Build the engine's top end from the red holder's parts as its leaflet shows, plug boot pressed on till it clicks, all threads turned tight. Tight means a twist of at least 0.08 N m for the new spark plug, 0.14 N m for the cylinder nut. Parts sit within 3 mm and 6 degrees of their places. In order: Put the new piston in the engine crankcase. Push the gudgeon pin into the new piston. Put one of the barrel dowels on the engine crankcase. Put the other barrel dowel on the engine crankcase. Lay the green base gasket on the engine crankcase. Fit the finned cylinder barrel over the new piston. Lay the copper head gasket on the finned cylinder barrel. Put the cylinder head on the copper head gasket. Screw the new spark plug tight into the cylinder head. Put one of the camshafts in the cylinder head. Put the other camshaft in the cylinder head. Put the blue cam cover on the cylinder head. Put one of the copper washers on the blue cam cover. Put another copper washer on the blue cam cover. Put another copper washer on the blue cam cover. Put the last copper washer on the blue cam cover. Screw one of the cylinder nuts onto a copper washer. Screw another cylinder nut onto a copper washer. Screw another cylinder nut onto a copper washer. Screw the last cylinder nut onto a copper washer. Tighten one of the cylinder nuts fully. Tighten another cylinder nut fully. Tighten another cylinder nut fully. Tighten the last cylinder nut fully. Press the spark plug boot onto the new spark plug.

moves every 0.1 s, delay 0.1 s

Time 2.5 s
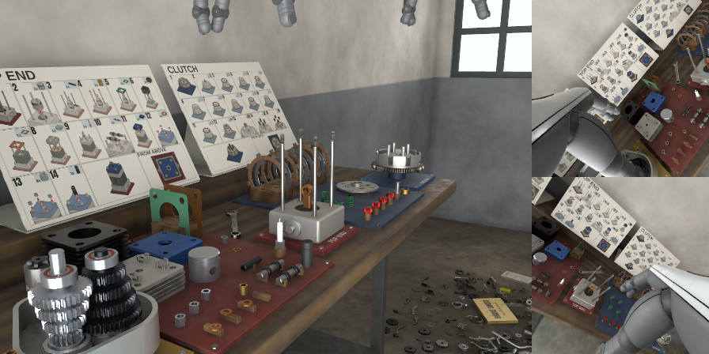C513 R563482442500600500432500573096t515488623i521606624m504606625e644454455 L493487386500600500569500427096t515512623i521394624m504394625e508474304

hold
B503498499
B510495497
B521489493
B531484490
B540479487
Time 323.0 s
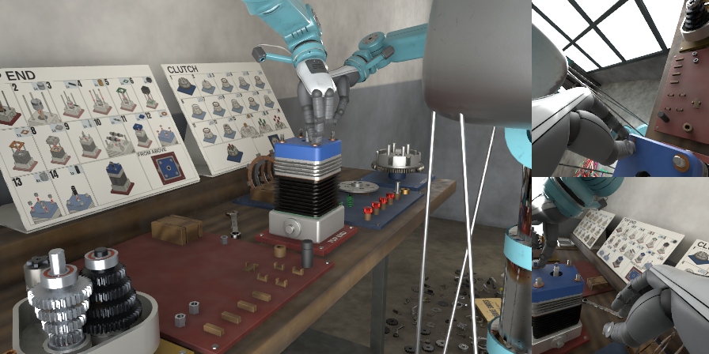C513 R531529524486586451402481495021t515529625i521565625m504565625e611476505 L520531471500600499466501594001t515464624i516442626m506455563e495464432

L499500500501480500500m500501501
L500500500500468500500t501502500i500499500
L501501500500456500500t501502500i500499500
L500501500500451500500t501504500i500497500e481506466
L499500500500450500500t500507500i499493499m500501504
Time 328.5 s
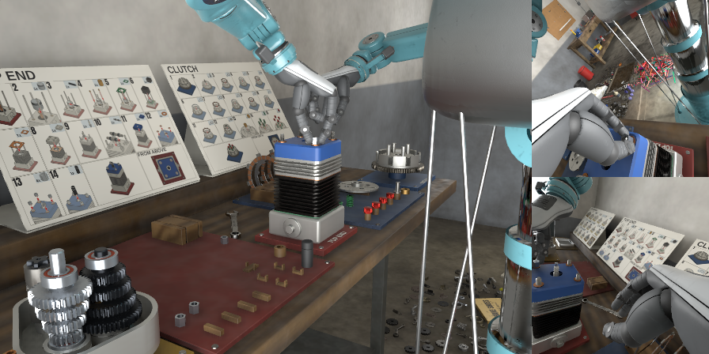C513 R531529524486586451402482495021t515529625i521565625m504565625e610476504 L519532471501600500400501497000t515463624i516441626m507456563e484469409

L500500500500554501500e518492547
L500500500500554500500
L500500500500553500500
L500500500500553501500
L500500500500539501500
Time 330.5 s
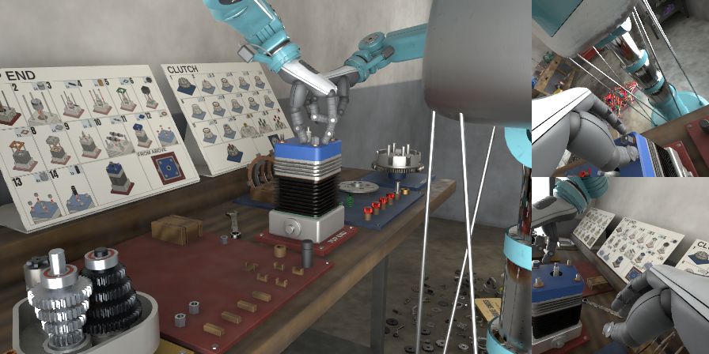C513 R531529524486586451402481495021t515529625i521565625m504565625e611476505 L519532471499600499400499509012t515473624i515434626m506457571e483469407

L500500499501450499500i500501499m500500502
L500500500501451500500m500499502e491497460
L501500500500452500500
L502500500500452499500e506513467
L502500499500452499500e517528468
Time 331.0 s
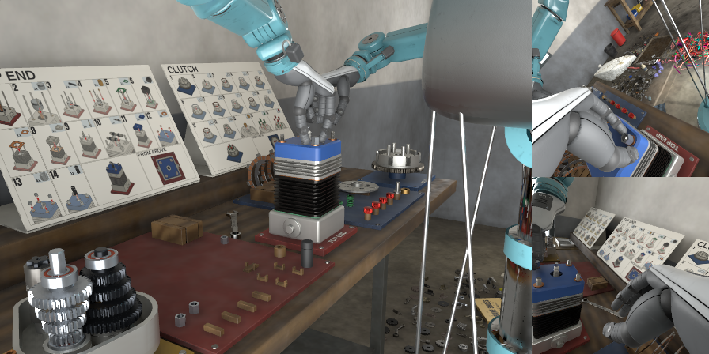C513 R531529524486586451402481495021t515529625i521565625m504565625e610476505 L519532471499600499432499427012t515473624i516434625m506456574e481471387

L501500499500451500500
L500500500500450500500
L500500501500449501500
L500501501500449501500
L500501501500449501500
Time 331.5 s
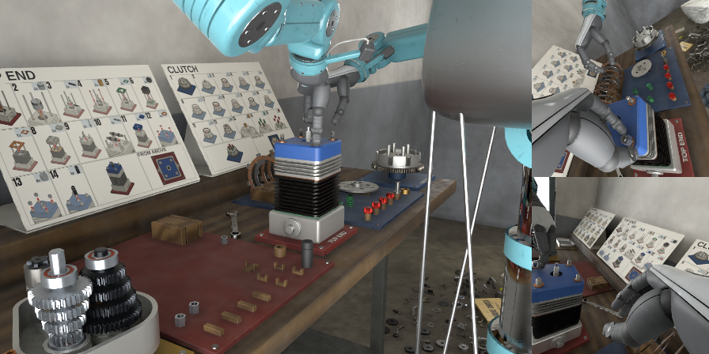C513 R531529524486586451402481495021t515529625i521565625m504565625e611476505 L520532470501600500517500401012t515472624i516434625m506456574e495488380

L500501500500449501500
L500501500499449500500
L501501500499449500500
L501501500498449501500e547516537
L501500500498450501500
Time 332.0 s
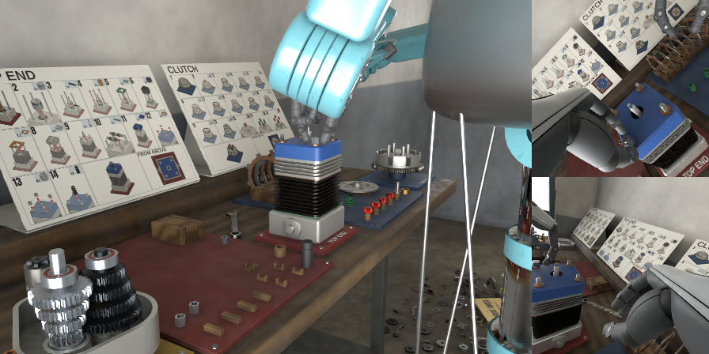C513 R531529524486586451402482495021t515529625i521565625m504565625e611476505 L520532471501600501589500455012t515472624i516434625m506456574e520502394

L502500500499466500500e535506526
L502501500499486500500
hold
hold
L501500500499507500500t500498500
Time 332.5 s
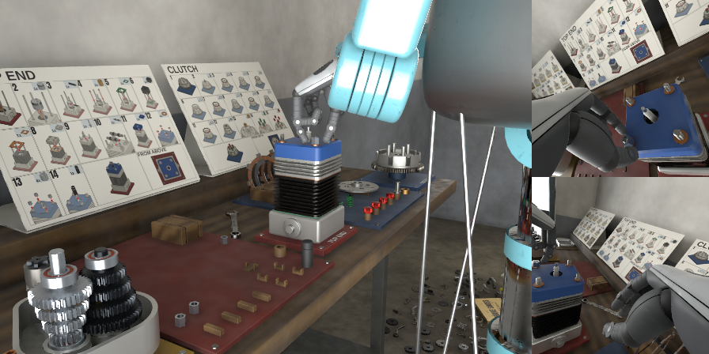C513 R531529524486586451402481495021t515529625i521565625m504565625e611476505 L520532471500600500600500494012t515472624i516434625m506456574e529503400

L501500500499513500500t500495500i500504500
L500500499500510500500
Lt500496500
Lt500496500i500504500
L501501500500501500500t500496500i500504500
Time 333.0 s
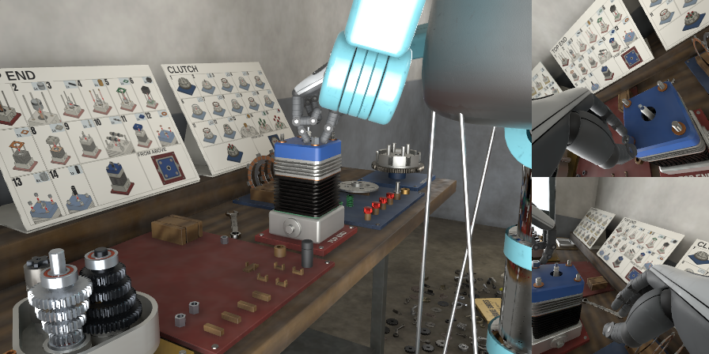C513 R531529524486586451402481495021t515529625i521565625m504565625e611476505 L520532471500600500598500482006t516467624i516438625m506456574e526503398

L500500500500504500500t499496500i500504500
L500500500500509500500i500499500
L500500500500516500500t500495498i501505498m500500499
L500501500500525500500t501489496i502511496m500500497
L499501500500537500500t502485494i503516494
